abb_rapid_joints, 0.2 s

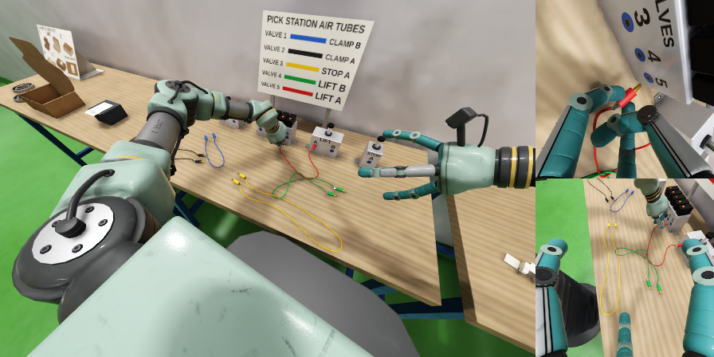R joints 60 34 -35 122 -115 95 -97, 436 -30 317, 9 81 -58, 83 -38 -40, 142, tips 0 -82 147, 71 41 147, -71 41 147. L joints 86 45 -111 77 -117 43 42, 673 330 51, 51 -9 -85, 85 18 49, 19, tips 0 -28 101, 12 -1 145, -12 -1 145. Torso joints 427. Base. Head 33 52. Camera 90 41 606, 52 33 -79, 54 -84 0
T_ROB_R: MoveAbsJ [60.2,34.2,-34.8,122.0,-115.5,95.3,-96.7], vmax, fine, tool0;
T_ROB_R: g_MoveTo 142.1;
T_ROB_R: Set_thumb [0.0,-81.8,146.7];
T_ROB_R: Set_index [70.7,40.8,146.7];
T_ROB_R: Set_middle [-70.7,40.8,146.7];
T_ROB_L: MoveAbsJ [85.7,45.4,-111.4,76.9,-117.4,43.2,41.8], vmax, fine, tool0;
T_ROB_L: g_MoveTo 18.9;
T_ROB_L: Set_thumb [0.0,-28.4,101.3];
T_ROB_L: Set_index [11.6,-1.4,145.2];
T_ROB_L: Set_middle [-12.2,-1.3,145.1];
Set_torso [427.5];
Set_base [0.0,0.0,0.0];
Set_head [32.6,51.8];

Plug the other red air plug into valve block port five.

T_ROB_L: MoveAbsJ [85.5,44.7,-111.1,74.9,-114.8,43.3,39.1], vmax, fine, tool0;
T_ROB_L: g_MoveTo 4.0;
T_ROB_L: Set_thumb [0.0,-28.5,102.2];
T_ROB_L: Set_index [-3.4,-0.1,138.2];
T_ROB_L: Set_middle [3.7,-0.2,137.5];
